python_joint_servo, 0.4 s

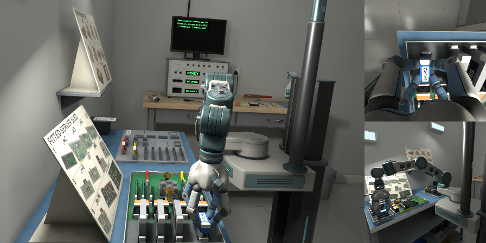R joints 0 -79 53 55 6 72 117, 344 502 52, 3 0 -100, 71 -70 2, 33, tips 0 -26 156, 25 0 157, 0 26 156, -26 0 157. Torso joints 570. Base. Camera 513 1277 486, -12 -97 -22, -99 11 7
arm.servo_j([0.006, -1.376, 0.917, 0.952, 0.101, 1.261, 2.051])
arm.gripper.move(0.033)
arm.move_thumb(0.000, -0.026, 0.156)
arm.move_index(0.025, 0.000, 0.157)
arm.move_middle(0.000, 0.026, 0.156)
arm.move_ring(-0.026, 0.000, 0.157)
torso.move(0.570)
base.move(0.000, 0.000, 0.000)

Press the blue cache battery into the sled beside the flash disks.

arm.servo_j([0.006, -1.368, 0.926, 0.952, 0.099, 1.252, 2.054])
arm.gripper.move(0.018)
arm.move_thumb(0.000, -0.003, 0.145)
arm.move_index(-0.011, -0.001, 0.134)
arm.move_middle(0.002, -0.007, 0.136)
arm.move_ring(0.007, -0.002, 0.137)
